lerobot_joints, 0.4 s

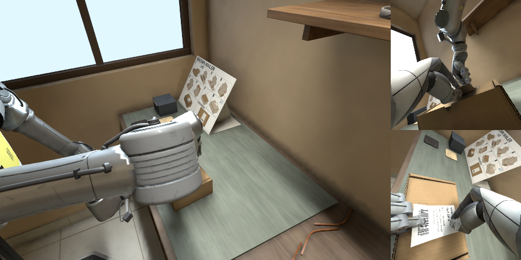R joints 92 39 -105 103 75 -34 31, 626 1 98, -8 -15 -99, 49 86 -17, 0, tips 17 40 133, 19 53 134, 7 47 74, -11 44 66. L joints 23 14 -67 118 106 94 -104, 538 -6 107, 88 15 -46, -42 -23 -88, 0, tips 17 -39 133, 19 -54 134, 7 -48 68, -12 -47 60. Torso joints 727. Base. Camera 417 -585 690, 31 76 -58, 91 -42 -6
{"right_j1.pos": 91.8, "right_j2.pos": 39.2, "right_j3.pos": -104.7, "right_j4.pos": 103.3, "right_j5.pos": 75.0, "right_j6.pos": -34.2, "right_j7.pos": 31.3, "right_grip.pos": 0, "right_thumb_x.pos": 16.9, "right_thumb_y.pos": 40.0, "right_thumb_z.pos": 133.3, "right_index_x.pos": 18.9, "right_index_y.pos": 52.7, "right_index_z.pos": 134.4, "right_middle_x.pos": 7.2, "right_middle_y.pos": 47.1, "right_middle_z.pos": 74.0, "right_ring_x.pos": -10.6, "right_ring_y.pos": 44.5, "right_ring_z.pos": 65.7, "left_j1.pos": 23.2, "left_j2.pos": 13.6, "left_j3.pos": -67.1, "left_j4.pos": 118.5, "left_j5.pos": 106.4, "left_j6.pos": 94.4, "left_j7.pos": -104.2, "left_grip.pos": 0, "left_thumb_x.pos": 16.8, "left_thumb_y.pos": -39.3, "left_thumb_z.pos": 133.4, "left_index_x.pos": 18.6, "left_index_y.pos": -54.1, "left_index_z.pos": 134.2, "left_middle_x.pos": 6.9, "left_middle_y.pos": -48.4, "left_middle_z.pos": 67.6, "left_ring_x.pos": -11.5, "left_ring_y.pos": -47.0, "left_ring_z.pos": 60.2, "t1.pos": 726.6, "forward.pos": 0.0, "left.pos": 0.0, "turn_left.pos": 0.0}

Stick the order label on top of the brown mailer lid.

{"right_j1.pos": 91.5, "right_j2.pos": 39.1, "right_j3.pos": -105.0, "right_j4.pos": 103.3, "right_j5.pos": 74.9, "right_j6.pos": -34.2, "right_j7.pos": 31.3, "right_grip.pos": 0, "right_thumb_x.pos": 16.9, "right_thumb_y.pos": 43.5, "right_thumb_z.pos": 132.1, "right_index_x.pos": 19.2, "right_index_y.pos": 52.5, "right_index_z.pos": 134.4, "right_middle_x.pos": 7.2, "right_middle_y.pos": 47.1, "right_middle_z.pos": 73.9, "right_ring_x.pos": -10.6, "right_ring_y.pos": 44.5, "right_ring_z.pos": 65.6, "left_j1.pos": 23.3, "left_j2.pos": 13.6, "left_j3.pos": -67.1, "left_j4.pos": 118.5, "left_j5.pos": 106.5, "left_j6.pos": 94.4, "left_j7.pos": -104.2, "left_grip.pos": 19, "left_thumb_x.pos": 13.3, "left_thumb_y.pos": -21.8, "left_thumb_z.pos": 133.4, "left_index_x.pos": 16.5, "left_index_y.pos": -72.0, "left_index_z.pos": 135.1, "left_middle_x.pos": 6.9, "left_middle_y.pos": -48.5, "left_middle_z.pos": 74.0, "left_ring_x.pos": -11.5, "left_ring_y.pos": -45.7, "left_ring_z.pos": 66.8, "t1.pos": 726.2, "forward.pos": 0.0, "left.pos": 0.1, "turn_left.pos": 0.0}
